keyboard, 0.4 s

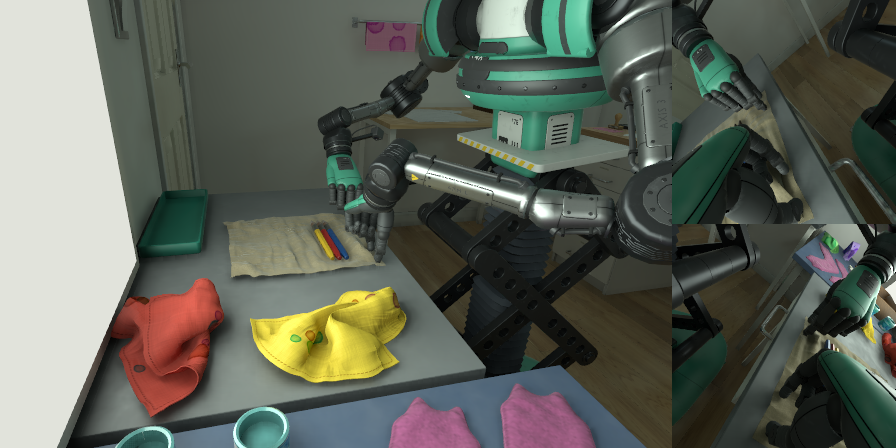R 40 349 877, 0 100 1, 25 1 -97, 16, tips 15 25 124, 15 69 125, 6 43 74, -10 41 66, -21 39 60. L 81 349 701, 0 100 0, 23 0 -97, 17, tips 15 -24 125, 15 -69 125, 7 -43 74, -10 -40 66, -22 -39 60. Base. Camera 1089, 1 39 92, 100 -2 0

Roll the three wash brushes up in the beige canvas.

R> d1 f1 s4 x9 thumb 0 6 0 index 1 -5 0 L> a2 w5 x9 thumb 0 -5 0 index 0 6 0
